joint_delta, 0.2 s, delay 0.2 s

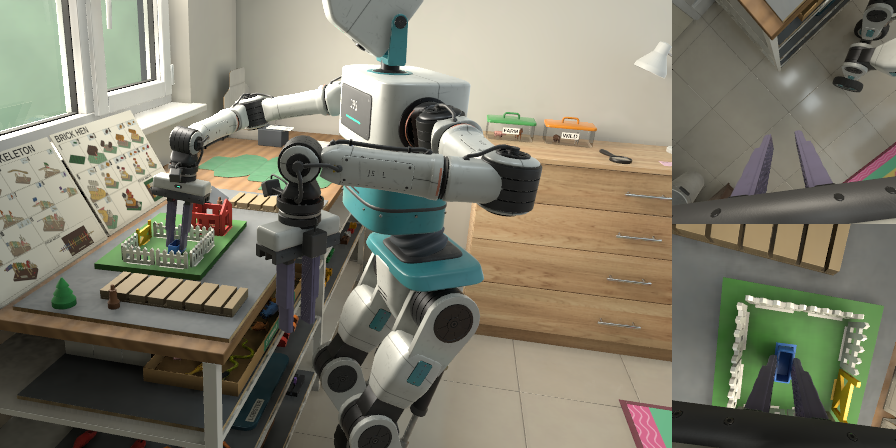R joints 74 34 -84 88 -109 82 -11, 531 -172 49, 12 0 -99, 90 -43 11, 23. L joints 77 85 -74 106 90 -94 -41, 380 460 160, 0 0 -100, -88 -47 1, 34. Torso joints 339. Base. Camera 598 1315 641, -29 -90 -34, -96 29 5

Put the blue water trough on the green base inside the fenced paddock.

R503457505398559534435478 L500501500502500499501500 B500500500
